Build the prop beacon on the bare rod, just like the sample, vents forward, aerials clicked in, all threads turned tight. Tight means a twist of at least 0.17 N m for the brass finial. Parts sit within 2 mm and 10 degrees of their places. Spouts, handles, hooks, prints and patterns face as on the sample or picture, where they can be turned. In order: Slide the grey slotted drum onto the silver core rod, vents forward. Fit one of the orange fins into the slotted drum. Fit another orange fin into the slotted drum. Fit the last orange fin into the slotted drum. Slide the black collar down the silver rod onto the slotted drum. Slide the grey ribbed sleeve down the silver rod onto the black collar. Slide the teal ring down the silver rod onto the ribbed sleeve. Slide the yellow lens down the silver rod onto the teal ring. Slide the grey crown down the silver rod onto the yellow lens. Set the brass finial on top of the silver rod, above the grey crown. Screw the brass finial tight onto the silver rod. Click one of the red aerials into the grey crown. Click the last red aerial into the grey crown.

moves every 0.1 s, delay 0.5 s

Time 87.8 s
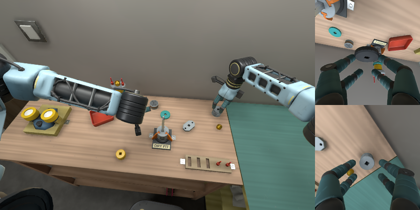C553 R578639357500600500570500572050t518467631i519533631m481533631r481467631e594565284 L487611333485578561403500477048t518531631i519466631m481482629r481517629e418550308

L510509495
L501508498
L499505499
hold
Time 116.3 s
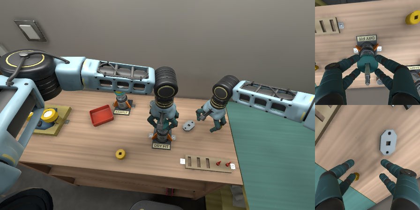C553 R559644336500600500436500577057t519463631i519537631m481536631r481463631e603562279 L507626324500600502402500518032t519524630i519476631m481476630r481525630e433555311

L500499499t500502500i500498500m500498500r500502500
Lt500504500i500496500m500496500r500504500
Lt500510500i500489500m500490500r500510500
Lt500511500i500489500m500490500r500510500
Lt500507500i500492500r500507500
Li500497500
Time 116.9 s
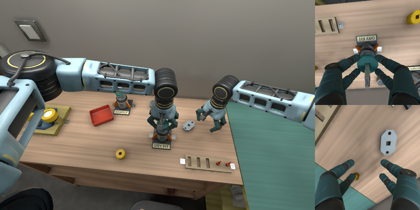C553 R559644336500600500436500577057t519463631i519537631m481536631r481463631e603562279 L507627325500600502402500518036t519526630i519474631m481474631r481527630e433555311

hold
hold
hold
hold
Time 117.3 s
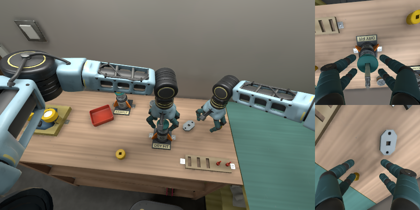C553 R559644336500600500436500577057t519463631i519537631m481536631r481463631e603562279 L507627325500600502402500518056t519536630i519464631m481464631r481536631e433555311

L498490496e498493500
L495482491e494487500
L485481477500501500500e485488497
L474489461e474493494
L463500449499502500500
L454510446499502500500
L445518455498503501500
